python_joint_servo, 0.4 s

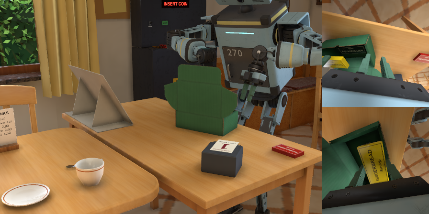R joints 108 4 -98 78 88 -81 -18, 493 38 131, -1 0 -100, -100 -4 1, 57. L joints 91 59 -81 133 57 -79 61, 427 217 152, 35 -10 -93, 24 97 -1, 30. Torso joints 444. Base. Camera 1853 1040 541, -70 -67 -26, -69 73 -1
right.servo_j([1.880, 0.075, -1.710, 1.367, 1.529, -1.411, -0.312])
right.gripper.move(0.057)
left.servo_j([1.587, 1.031, -1.418, 2.319, 1.003, -1.377, 1.062])
left.gripper.move(0.030)
torso.move(0.444)
base.move(0.000, 0.000, 0.000)

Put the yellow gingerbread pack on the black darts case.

right.servo_j([1.863, -0.035, -1.701, 1.171, 1.539, -1.407, -0.498])
right.gripper.move(0.055)
left.servo_j([1.589, 1.033, -1.416, 2.322, 1.005, -1.378, 1.063])
